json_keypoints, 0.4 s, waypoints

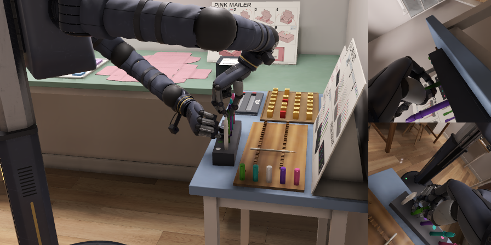R 423 -299 133, 0 -1 -100, -93 36 0, 1, tips 15 38 124, 24 54 125, 6 54 125, -9 40 58, -21 39 53. L 417 -296 66, 70 -66 -26, 68 73 0, 0, tips 14 -36 124, 16 -55 125, 6 -45 63, -10 -43 56, -22 -42 51. Base. Camera -205 -1308 615, 40 83 -39, 89 -45 -5
{"right": {"points": [423.0, -298.0, 252.8, 433.0, -302.5, 132.9, 413.2, -294.8, 132.8], "thumb": [14.8, 37.9, 124.0], "index": [23.9, 54.0, 124.9], "middle": [6.1, 54.2, 124.9], "ring": [-9.4, 39.5, 58.3], "little": [-21.1, 39.4, 52.9]}, "left": {"points": [332.4, -216.5, 97.0, 423.8, -288.5, 65.7, 410.1, -303.0, 65.6], "thumb": [14.4, -36.0, 123.7], "index": [16.2, -55.4, 125.0], "middle": [6.5, -45.1, 62.8], "ring": [-9.8, -42.7, 55.8], "little": [-22.0, -42.0, 50.6]}, "base": [0.0, 0.0, 0.000]}

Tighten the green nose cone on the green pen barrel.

{"right": {"points": [421.7, -299.5, 252.7, 425.1, -309.0, 132.7, 418.6, -290.1, 132.7], "thumb": [15.8, 48.2, 121.0], "index": [22.8, 49.9, 123.3], "middle": [6.1, 49.8, 122.9], "ring": [-10.4, 41.3, 56.6], "little": [-21.0, 40.4, 51.9]}, "left": {"points": [333.4, -215.5, 97.4, 423.9, -288.6, 66.3, 410.1, -303.0, 66.3], "thumb": [19.4, -56.1, 115.7], "index": [20.1, -36.0, 116.6], "middle": [6.4, -45.1, 62.7], "ring": [-10.3, -42.3, 56.2], "little": [-21.5, -41.6, 50.9]}, "base": [0.1, 0.0, 0.001]}
